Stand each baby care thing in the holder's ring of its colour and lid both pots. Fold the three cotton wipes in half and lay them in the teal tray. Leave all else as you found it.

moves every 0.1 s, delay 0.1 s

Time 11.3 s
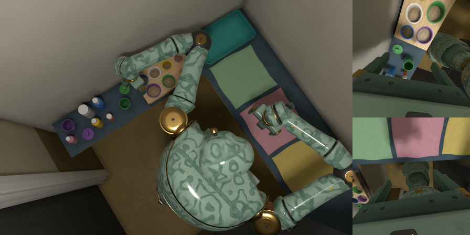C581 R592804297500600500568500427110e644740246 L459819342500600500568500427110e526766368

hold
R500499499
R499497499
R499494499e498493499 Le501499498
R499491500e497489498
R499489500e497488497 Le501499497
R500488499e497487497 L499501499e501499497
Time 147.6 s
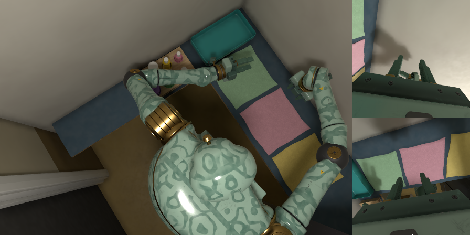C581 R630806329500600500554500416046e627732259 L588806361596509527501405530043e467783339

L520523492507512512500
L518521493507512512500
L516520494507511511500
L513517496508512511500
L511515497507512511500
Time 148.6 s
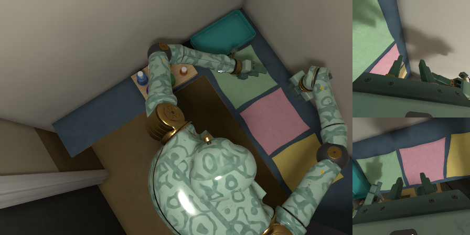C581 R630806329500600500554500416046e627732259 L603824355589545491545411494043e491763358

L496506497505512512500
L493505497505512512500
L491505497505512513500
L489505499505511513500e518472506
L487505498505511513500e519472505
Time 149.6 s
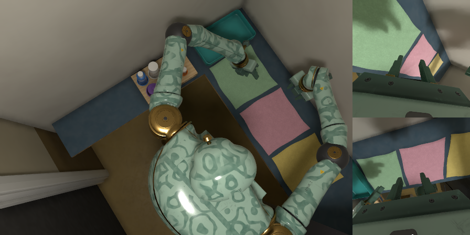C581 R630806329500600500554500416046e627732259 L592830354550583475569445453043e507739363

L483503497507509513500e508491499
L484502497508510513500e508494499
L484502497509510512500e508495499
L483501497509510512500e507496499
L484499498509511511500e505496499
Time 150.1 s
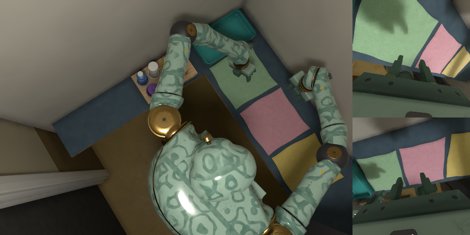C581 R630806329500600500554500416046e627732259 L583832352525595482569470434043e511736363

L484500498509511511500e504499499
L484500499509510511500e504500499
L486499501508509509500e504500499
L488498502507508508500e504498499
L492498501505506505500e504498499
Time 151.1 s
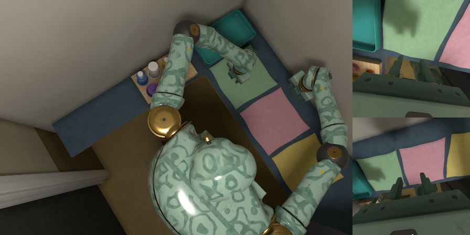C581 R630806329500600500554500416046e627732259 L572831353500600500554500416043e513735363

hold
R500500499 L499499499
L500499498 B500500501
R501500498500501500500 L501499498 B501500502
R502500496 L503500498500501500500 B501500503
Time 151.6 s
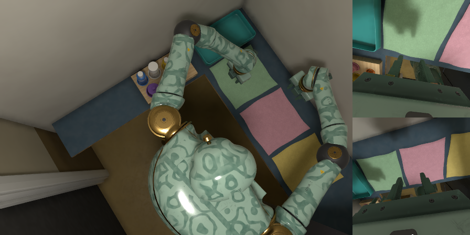C581 R630806329500600500554500416046e627732259 L572831353500600500554500416043e513735363

R503499494500501500500 L504500497 B501501505
R504499493500501500500 L505499495500502500500 B502501507
R503499492500502500500 L505499495 B502501509
R505500490500502500500 L507500495500502500500 B502501510
R506500488500502500500 L508500494500502500500 B503501511
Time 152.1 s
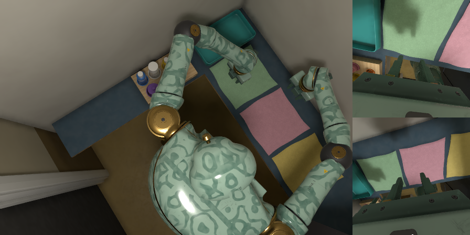C581 R630806329500600500554500416046e631731259 L572831353499600500554500416043e513736362

R507500487500503500500 L508499493500503500500 B503501512
R507499487500503500500 L510499492500503499500 B503501514
R507499485500503500500 L510500491500503499500 B504501515
R508499483500503500500 L511500490500503500500 B505501516
R509500483500504500500 L513500490500503500500 B504501517
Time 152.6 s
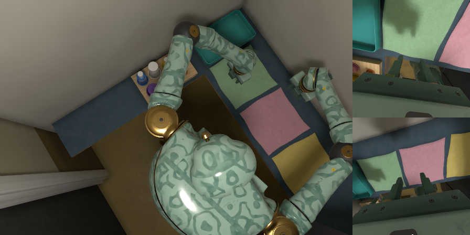C581 R630806328500600500554500416046e638729260 L572831353500600500554500416043e513736362

R510500482499504500500 L513499490500504500500 B504502519
R509499480499504500500 L512499488500504500500 B505502520
R509499481500504500500 L513500489500504500500 B505502520
R511500480500504501500 L515500488500504500500 B506502521
R512500478500505501500 L516499487500505500500 B506502522
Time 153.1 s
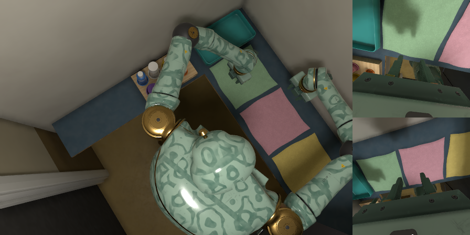C581 R630806329500600500554500416046e645727262 L573831353500600500554500416043e512738361

R511500477500505500500 L516499487500505500500 B506502523
R511499477499505500500 L515499487500505499500 B506502523
R511499477499505500500 L515500487500505499500 B506502523
R512499476500505500500 L516500486500505500500 B506502524
R513500476500504500500 L517500486501505500500 B506502525
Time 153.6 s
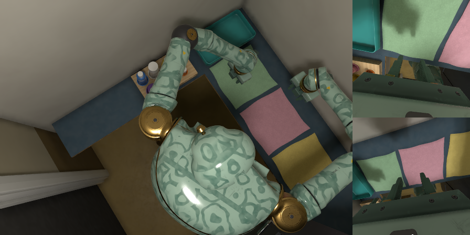C581 R631806328500600500553500415046e653725265 L573831353500600499554499416043e511739360

R512500476499505500500 L517499486501505500500 B506502525
R512499476499505500500 L517499486500505500500 B506502525
R512499476500505500500 L517499486500505500500 B506502525
R512500476500505500500 L516500486500505500500 B506502524
R512500476500505500500 L516500486500505500500 B506502524
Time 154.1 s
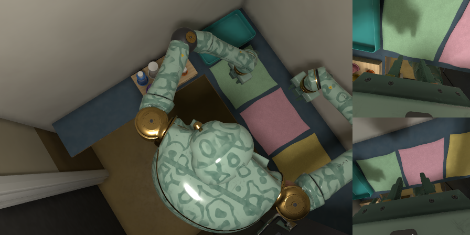C581 R631806328500600500553500415046e659723268 L573831353500600500553500415043e510741358

R511499477499505500500 L516499486500505499500 B506502524
R511499477499505500500 L516499486500504499500e515499494 B506503524
R511500478500505500500 L515500487500504500500 B506503523
R511500478500504500500 L515500488500505500500 B506502522
R511499479500504500500 L515499488500505500500 B506501521
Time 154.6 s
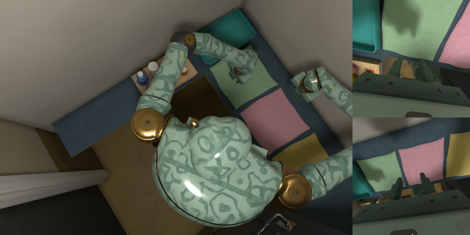C581 R631806328500600500553500415046e664723270 L573831353500600500554500416043e510741356

R511499479500504500500 L515499487500504500500 B505502521
R510500480499504500500 L514500488500504500500 B505502520
R508500481499504500500 L512500489500504500500 B505502519
R509500482500504500500 L512499490500504500500 B505502519
R508499484500503500500 L511499491500503500500 B504501517
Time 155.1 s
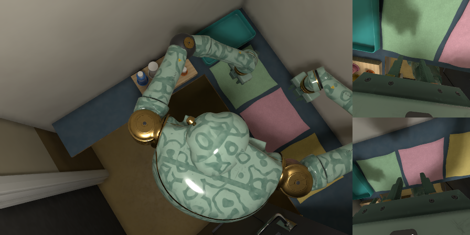C581 R631806328500600500553500415046e667723272 L573831353499600500553500415043e509743354

R507499485500503500500 L511499490500503499500 B504501516
R507500485499503500500 L510500491500503499500 B504501515
R507500487499503500500 L509500493500503500500 B503501513
R506500489500502499500 L508500494500502500500 B503501512
R505499489500502499500 L507499493500502500500 B503501511
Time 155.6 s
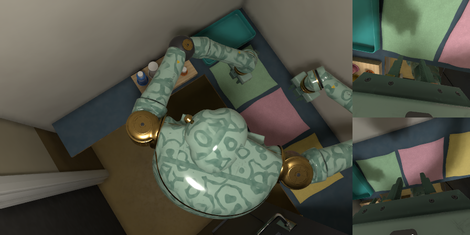C581 R631807328500600500553500415046e669724273 L574831353500600500553500415043e509744352

R504499491500502500500 L506499494500502500500 B502501509
R503500492500502500500 L505500496 B502501508
R503500493 L504500496501501500500 B502501507
R503500495500501500500 L503499497 B501500505
L502499498500501500500 B501500503
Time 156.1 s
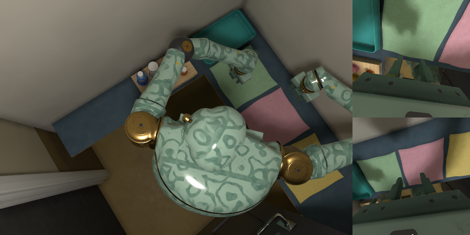C581 R631806328500600500553500415046e670725274 L573831353500600500554500416043e508744351

R501499498
R500499499
hold
hold
hold
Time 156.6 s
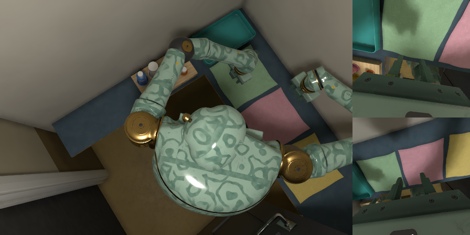C581 R631806328500600500553500415046e670725274 L574831353500600500553500415043e508744351

R500500500
R500502500e502506500 L500499500
R499505500e501511498
R500508499e502514498 Le499502503
R500509499e502516498 Le498502504
R500512500e502518499 Le498503505
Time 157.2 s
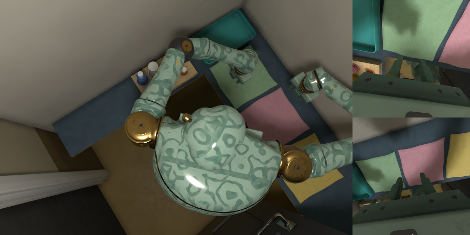C581 R631809328500600500553500415046e671731273 L574831353500600500553500415043e508745353

R500514500e502520499 Le498503505
R500515500e502522499 L500498500e498504505
R499517500e502524499 Le498505506
R499519499e502525500 Le498505506
R500520500e502526499 Le498506506
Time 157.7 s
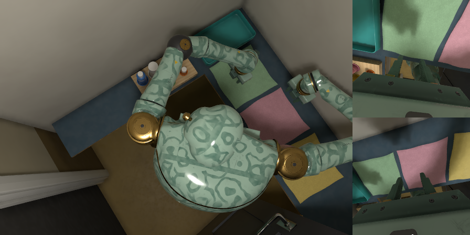C581 R631817328500600500553500415046e672740273 L574831353500600500553500415043e507747355

R500521500e502526500 Le498506506
R500521499e502527500 Le498506506
R500521500e502527500 Le498506506
R499521500e502526500 Le498506506
R499521499e502526500 Le499507506
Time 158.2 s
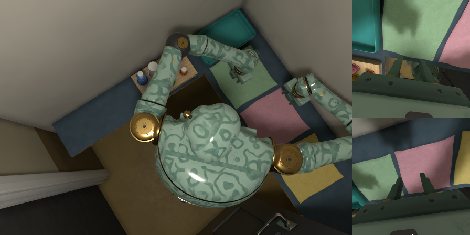C581 R631830328500600500553500415046e673758273 L574831353500600500553500415043e506751359

R500520500e502526500 Le499507506
R500519500e502526500 L500500499e499507505
R500517499e502524500 Le499506504
R500515499e502520500 Le499506504
R499514499e501518500 Le499506503
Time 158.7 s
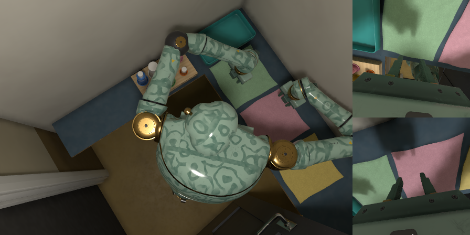C581 R631840328500600500553500415046e674769272 L574831353500600500553500415043e505754361

R499512500e501517500 Le500504503
R500510500e501515500
R500508500e501512499 L500502500e500504502
R500505500e500508499 Le501503502
Re500506500
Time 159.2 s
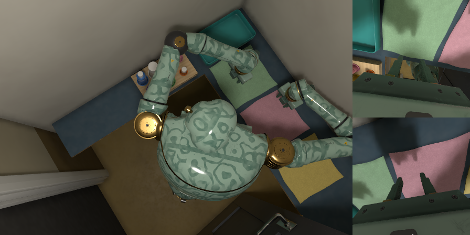C581 R631846328500600500553500415046e675778272 L574831353500600500553500415043e505756363

hold
R499500499
hold
hold
R500500501
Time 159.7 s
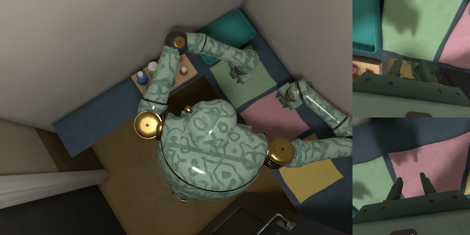C581 R631846328500600500553500415046e675779272 L574831353499600500553500415043e505756363

R498500504 L500501499
R495501509 L500502499
R492501517 L499504500
R489502525500501500500 L499507500
R485502534 L499510500
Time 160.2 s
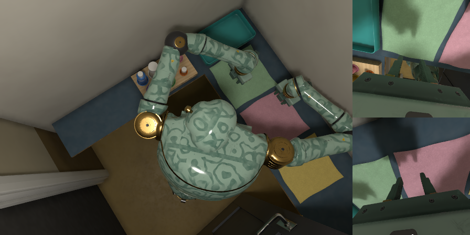C581 R628847335500600500553500415046e673780281 L573833353499600500553500415043e505758363

R482503540 L499511500500501499500
R481503542501501500500 L499511500
R481503542 L499511500500501500500
R481503542 L499511499
R481504542500501500500 L499513500
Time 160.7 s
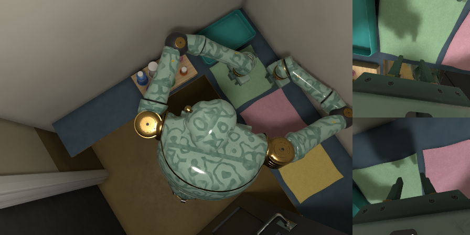C581 R618849358500600500552500414046e664784303 L573839353500600500552500415043e505762364

R482507540 L498524500500501500500
R484512535 L497535499
R487517526 L498536499500501499500
R491519517 L499531499501501499500
R495516509 L499522499
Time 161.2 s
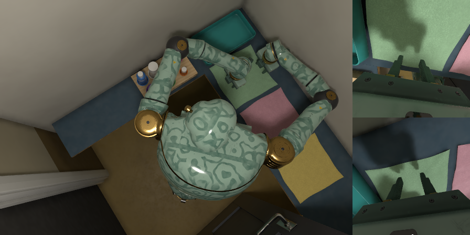C581 R610856374500600499551499414046e652788318 L572856353500600500551500414043e506773364

R497510504 L500513499
R499505501 L500505500500500500500
hold
hold
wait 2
L500501500
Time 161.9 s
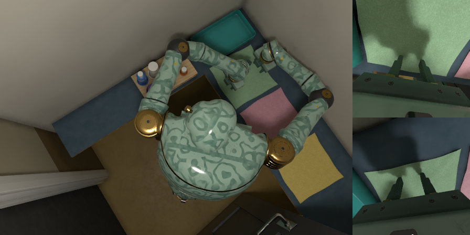C581 R609859376500600500551500414046e650790318 L572859353500600500551500414043e506776364

R500503499501501500500 L500504500
R501506499 L499507499
R501508499 L499508500
R500507499 L500507500
R499506499 L500505500
